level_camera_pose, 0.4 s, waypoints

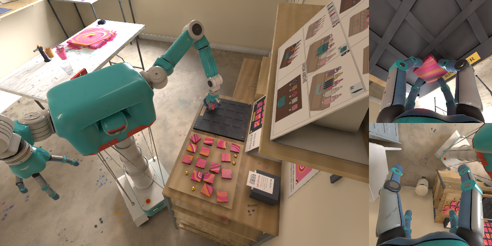R -422 513 237, 1 100 1, 83 -1 56, 126, tips 0 -73 123, 72 0 123, 0 72 123, -72 0 123. L 143 894 896, -2 100 6, -35 5 -94, 45, tips 0 29 123, 29 0 123, 0 -29 123, -29 0 123. Base. Camera 1781, -3 76 64, 100 4 0
R395628309501600501583499556126t500500500i500500500m500500500r500500500 L536724474498600506465505406045t500500500i500500500m500500500r500500500 B500500500

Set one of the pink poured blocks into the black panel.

R395628309500600500583500556126 L536725474500600501466501406031t500492497i486500495m500514495r513500495 B499500501
